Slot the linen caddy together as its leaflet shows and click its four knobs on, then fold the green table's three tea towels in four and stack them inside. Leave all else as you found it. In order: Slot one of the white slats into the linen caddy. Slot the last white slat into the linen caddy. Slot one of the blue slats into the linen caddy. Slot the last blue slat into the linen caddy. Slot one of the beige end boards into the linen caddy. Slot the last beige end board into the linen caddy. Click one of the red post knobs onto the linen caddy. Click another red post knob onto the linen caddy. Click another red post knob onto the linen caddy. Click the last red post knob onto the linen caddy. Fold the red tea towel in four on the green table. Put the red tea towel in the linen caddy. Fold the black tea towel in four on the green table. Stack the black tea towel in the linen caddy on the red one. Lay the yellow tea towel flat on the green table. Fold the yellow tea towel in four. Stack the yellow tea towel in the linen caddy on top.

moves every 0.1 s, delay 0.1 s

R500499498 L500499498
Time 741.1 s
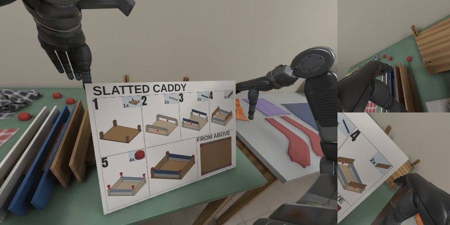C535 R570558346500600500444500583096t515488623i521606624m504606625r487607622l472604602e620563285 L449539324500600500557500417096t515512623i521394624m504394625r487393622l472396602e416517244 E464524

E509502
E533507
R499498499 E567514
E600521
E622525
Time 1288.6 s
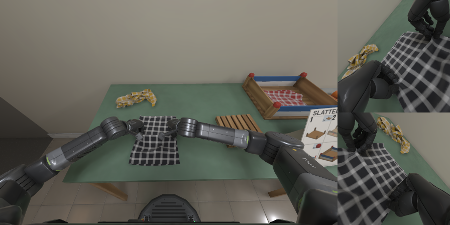C549 R503648338500600500464500593000t517533625i518549625m503548626r488547622l472549609e588597292 L458648338500600500462500408000t517455624i521441625m504449625r487449622l473448609e386603267 E500548

R501485499 L500485499t500486494
R501485500i502489496 L500485499
R501485499 L501485499r500501500
R500485499 L500485499l500501500
R501486499e501491505 L500486499
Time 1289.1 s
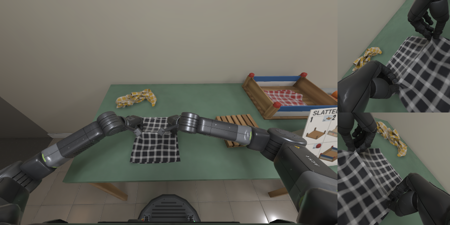C549 R503641339500600500464500593000t517533625i520549625m505548626r488547622l472549609e588594293 L458641338500600500461500408000t517455624i521441625m503449625r487450622l473448609e385601269 E500548

R500488499500499500500t499519494 L500488499
R501491499 L501490499
R501494499 L501493499
R501496499
R501498499
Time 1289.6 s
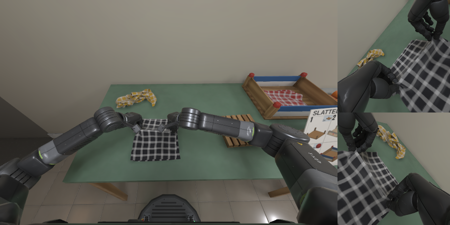C549 R503635338500600500463500593000t518533625i522548625m505548626r488547622l472549609e589591295 L458635338500600500461500408000t517455624i521441625m503449625r487450622l473449609e384599270 E500548

hold
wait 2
R501495499 L500494499
R500489499 L500489499
R500482499 L500482499
R500478499 L501478499
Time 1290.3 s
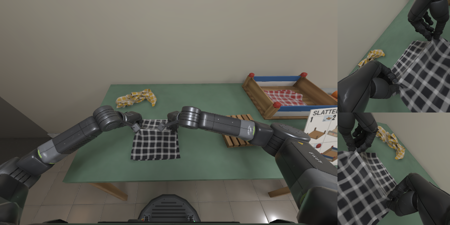C549 R503633338500600500463500593000t518533625i522548625m505548626r488547622l472549609e589590295 L458633338500600499461500408000t517455624i521441625m503449625r487450622l473449609e384599271 E500548

R500474499 L501473499
R500471499 L501472499
R500470498 L501470499501499500500
R500470499 L501471499
R501470499 L501471499
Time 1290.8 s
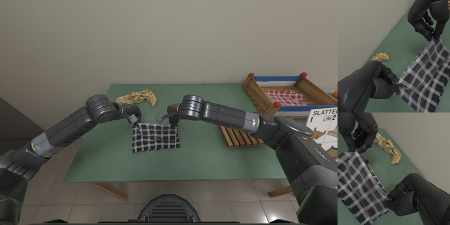C549 R502621338500600500463500593000t518533625i522548625m505548626r488547622l472549609e588585298 L458621338500600500462500408000t517455624i521441625m503449625r487450622l473449609e384594275 E500548

R501471499e499483507 L501470499
R503471499 L503470499
R506471500 L506471499500499501500
R510472501500499500500 L510472500
R512472501 L512472500500499500500
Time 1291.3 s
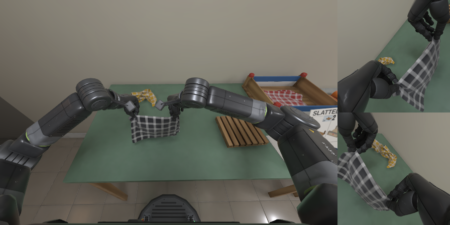C549 R504605338500600500463500593000t518533625i522548625m505548626r488547622l472549609e588577301 L459605338500600500463500407000t517455624i521441625m503449625r487450622l473449609e386589282 E500548

R514473501500499500500 L514474501
R515475501500499500500 L515475501500499500500
R516476502 L516476501
R517477502500499500500 L517477500500499500500
R519477503500498500500 L519477501500499500500e518485520
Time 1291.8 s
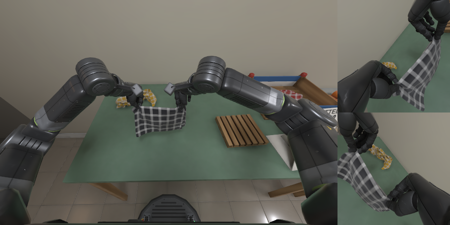C549 R510592340500600500462500592000t518533625i522548625m505548626r488547622l472549609e593570301 L466592339500600500464500407000t517455624i521441625m503449625r487450622l473449609e394584292 E500548

R521478503 L521478502500498500500e516479520
R522480504500499500500 L522480502e513476518
R523482504500499500500 L522482502500499500500e515474517
R523483504500498500500 L523482502500498500500e515474516
R523484505 L523484503e517478514
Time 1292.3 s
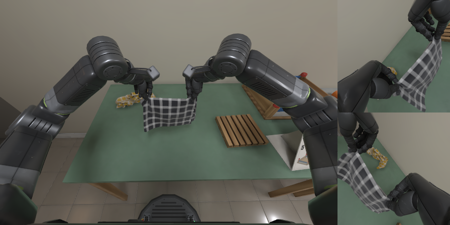C549 R520582342500600500459500591000t518533625i522548625m505548626r488547622l472549609e600565297 L475582340500600500466500406000t517455624i521441625m503449625r487450622l473449609e402574302 E500548

R524485505500498500500 L524485503501499500500e519479513
R524486505 L525486503501499500500e519479512
R525488505500499500500 L525488503500498500500e520482511
R525488506500499500500 L525489504
R526489506500498500500 L526490504500499500500
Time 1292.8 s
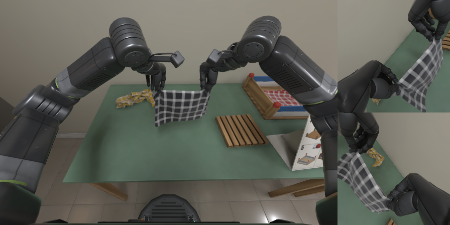C549 R534574345500600500456500590000t518533625i522548625m505548626r488547622l472549609e607562291 L489574342499600500470500405000t517455624i521441625m503449625r487450622l473449609e412562309 E500548

R525491506 L526491504501499500500
R524493506501499499500 L524493504501498499500
R521495505 L521494503
R516496503500499500500 L516496502e514492503
R511497502 L511497501e509491502
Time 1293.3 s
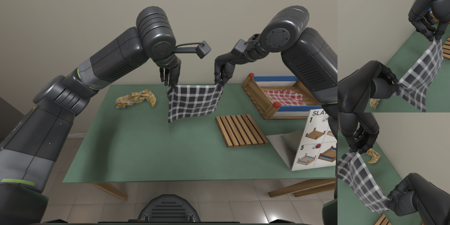C549 R546571348500600500454500589000t518533625i522548625m505548626r488547622l472549609e612561286 L501571344500600500472500404000t517455624i521441625m503449625r487450622l473449609e425558313 E500548

R505498501 L504498500500499500500e503493501
Re501499499 Le501498501
hold
hold
hold
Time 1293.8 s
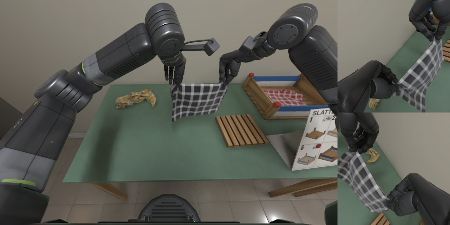C549 R550570349500600500454500589000t518533625i522548625m505548626r488547622l472549609e614560284 L506570345500600500473500404000t517455624i521441625m503449625r487450622l473449609e427555313 E500548

hold
R498498499
R497498498 L498499499
hold
hold
hold
